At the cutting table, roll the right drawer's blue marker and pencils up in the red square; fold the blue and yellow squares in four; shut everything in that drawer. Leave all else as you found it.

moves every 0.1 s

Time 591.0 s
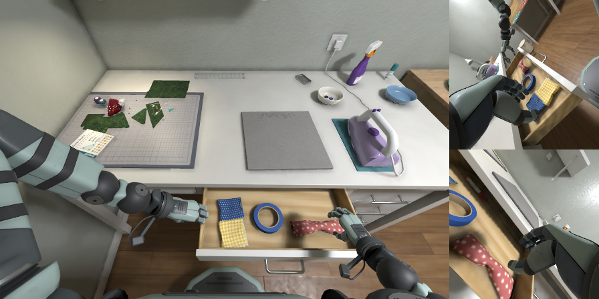C552 R585655292498595533494467594040t513513604i517566605m503566606r489567602e624568225 L473641292508599509400508501033t512483604i517437605m503438605r489437602e413535290 E500552

R499497496502500500500 L491496499
L495498499
hold
hold
hold
R500499498503499500500t500501500i500499500m500499500r500499500
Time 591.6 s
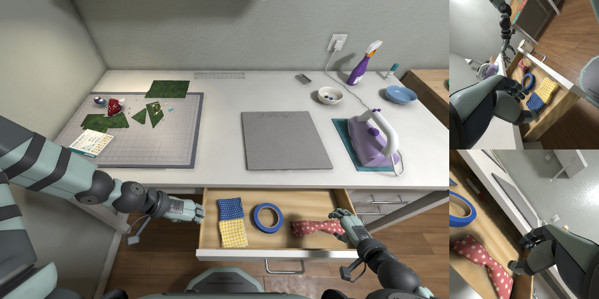C552 R585654291498594534494466594040t513513604i517566605m503566606r489566602e624568225 L472641292508599509400508501033t512483604i517437605m503438605r489437602e412533288 E500552

R501500497505499501500t500508499i500495500m500497499r500497500
R501500496506499501500t500503500i500497500m500497500
R501500494508499501500t500506499i500496499m500497499r500495500
R501500490510498501500t501517496i500490498m500494499
R501501487511498501500t500501500i500498500m500498500
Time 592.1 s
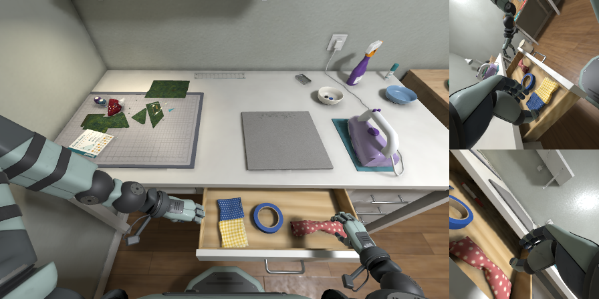C552 R585654289496589545493454589027t513521603i517560604m503562605r490561602e624572227 L472641292508599509400508501033t512483604i517437605m503438605r489437602e412533288 E500552

R500501485511498500500t500500501i500498501m500496501r500496500
R500501485510498500500t500500501i500500501m500499501r500497500
R499500490507499501500t501515496i500492498m500495499
R499500496t500499501i500499500m500498500
Rm500499500 L499499499
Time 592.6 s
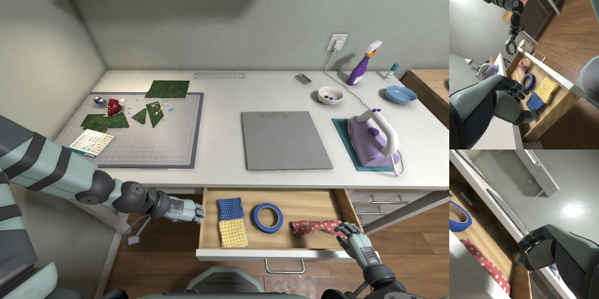C552 R586655284494582557491442581012t513530602i517553604m503556605r490558602e624580232 L472641292508599509400508501033t512483604i517437605m503438605r489437602e412533288 E500552

Rt499491502
hold
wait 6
Re500500500
Rt500501500m500499500r500499500e500500500
R501500493502499499500m500499500r500497500e500506504
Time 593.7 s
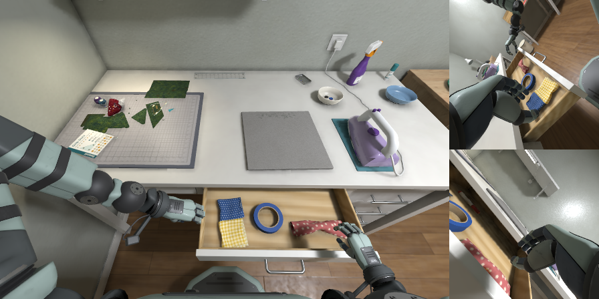C552 R586655284494582558491442581022t513522604i517557605m503557605r490557602e624580231 L472641292508599509400508501033t512483604i517437605m503438605r489437602e412533287 E500552

R500501486506499500500t501511498i500495499m500497499e493503443 Le500500501
R498502480509498502500t500502500i500498500m500498500e483506408
R491507468512498505500t500503500i500496500m500495500r500496500e476516394
R481514455516498510500t499501501i500497501r500495500e468532392
R470520450518497513500i500496500m500495500r500495500
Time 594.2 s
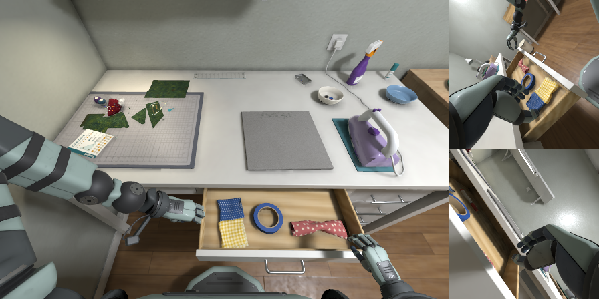C552 R592653276497576565484435574012t513527604i517552605m504551605r490551602e622576214 L472640292508599509400508501033t512483604i517437605m503438605r489437602e411533287 E500552

R464526452517496514500t500503500i500495500m500495500r500495500
R466528461t500504500i500495500
R481524477504499504500t500504500i500495500m500495500r500494500
R493525486501500500500t500504500i500495500m500495500r500494500
R494529492t500504500i500494500m500495500
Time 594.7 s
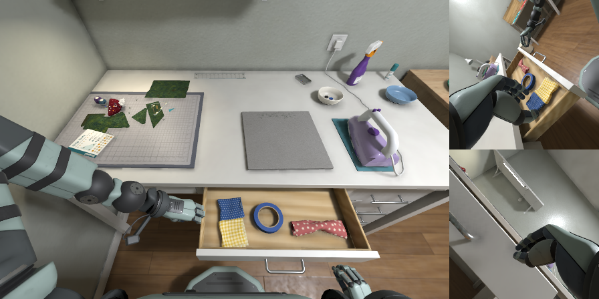C552 R581667261487564575489423564000t513532604i518545606m503544605r489544603e606596190 L472640292508599509400508501033t512483604i517437605m503438605r489437602e412533288 E500552

R495530497t500505500
R495529500m500499500
R496525502t501510496i499493497m500497498
R497520504t503523489i499485493m500493496
R497514507t502518492i499488495m500494497
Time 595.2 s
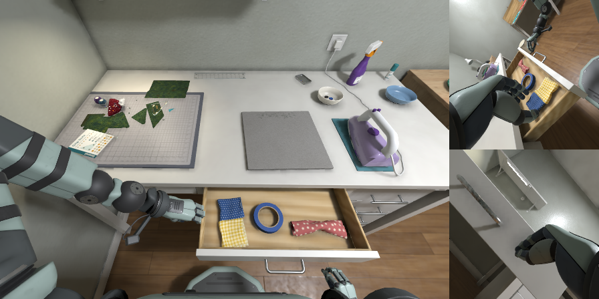C552 R579680262487564576489423563000t512537604i517542605m503541604r490542602e598608189 L472640292508599509400508501033t512483604i517437605m503438605r489437602e412533288 E500552

R498508508t502508498i500494498m500498500
R499503504t502501499i501497499m501500500
Rt501500499m501500500
Ri500498499
Ri500498499m500499500
hold
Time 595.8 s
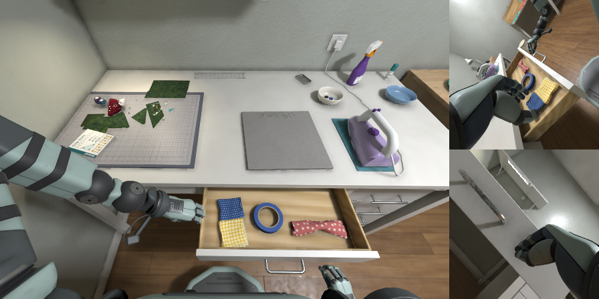C552 R579682264487565575489424564000t512535604i518543605m503541605r490542602e597611190 L472640292508599509400508501033t512483604i517437605m503438605r489437602e412533288 E500552

hold
R501500500
hold
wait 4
R499500502i500497499
R499500503t501503499
